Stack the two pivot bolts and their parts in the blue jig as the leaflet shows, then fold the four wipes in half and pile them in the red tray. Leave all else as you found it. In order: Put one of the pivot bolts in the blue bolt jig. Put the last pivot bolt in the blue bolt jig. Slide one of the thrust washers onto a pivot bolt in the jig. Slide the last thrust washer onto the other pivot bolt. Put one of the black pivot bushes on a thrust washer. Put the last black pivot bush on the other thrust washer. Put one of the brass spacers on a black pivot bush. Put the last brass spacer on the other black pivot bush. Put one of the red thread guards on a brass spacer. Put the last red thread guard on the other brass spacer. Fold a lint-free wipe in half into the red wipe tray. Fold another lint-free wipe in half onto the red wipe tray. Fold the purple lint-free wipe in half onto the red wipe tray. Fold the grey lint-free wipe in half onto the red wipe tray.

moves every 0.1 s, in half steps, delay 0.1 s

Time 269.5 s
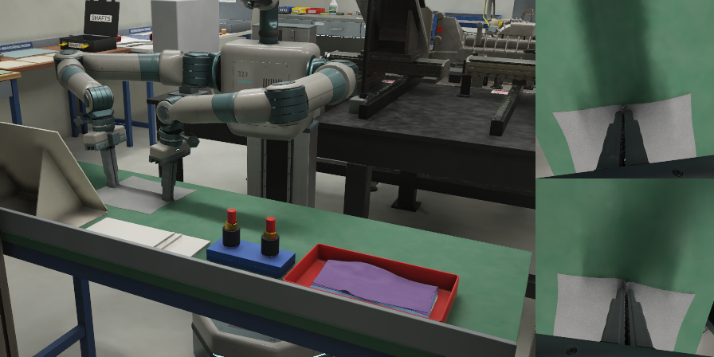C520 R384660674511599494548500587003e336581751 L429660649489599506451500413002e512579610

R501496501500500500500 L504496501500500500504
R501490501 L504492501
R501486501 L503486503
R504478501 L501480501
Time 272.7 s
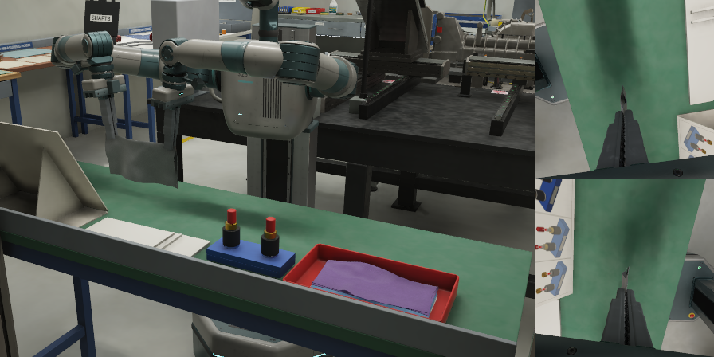C520 R387620670510599493546502589003e337569746 L433620646489599504454498411002e519554611

hold
hold
B500503500
B502512500
B504525500
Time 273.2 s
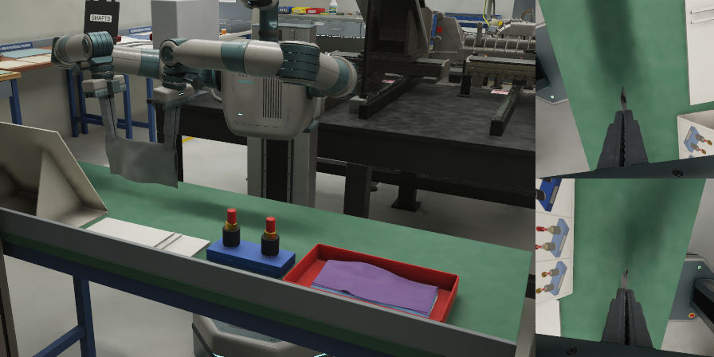C520 R388621670510599493546502589003e337569745 L433621646489599504454498411002e519554610

B506539500
B507550500
B508558500
B509563500
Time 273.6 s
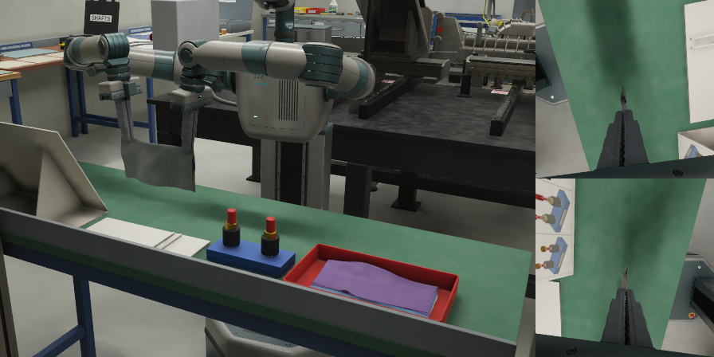C520 R404620661510599493546502589003e350568738 L449621638489599504454498411002e533554603

B509565500
B509563500
B508558500
B507550500
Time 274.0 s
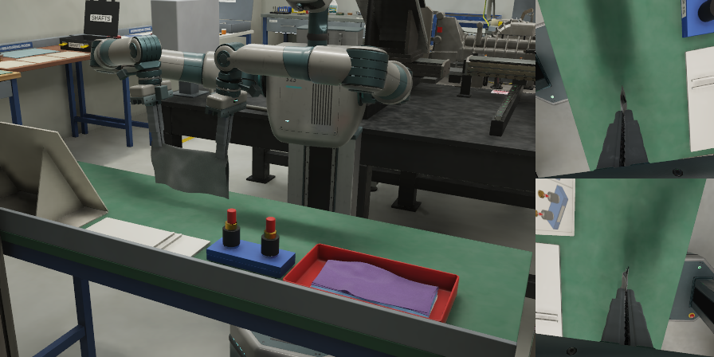C520 R427620649510599493546502589003e374569727 L473620626488599504454498411002e556554592

B506540500
B504528500
B502514500
hold
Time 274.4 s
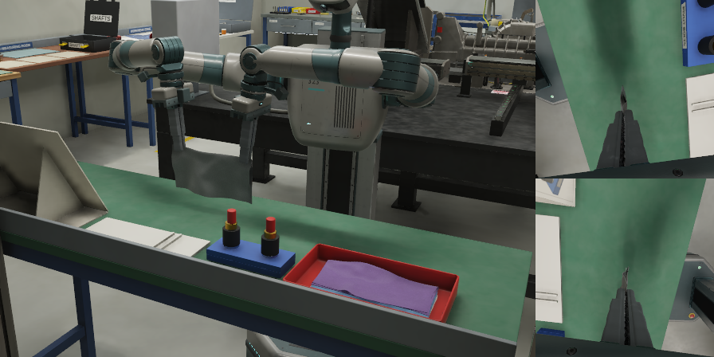C520 R441620642510599493546502589003e390569719 L487620619488599504454498411002e571554584

hold
hold
hold
hold
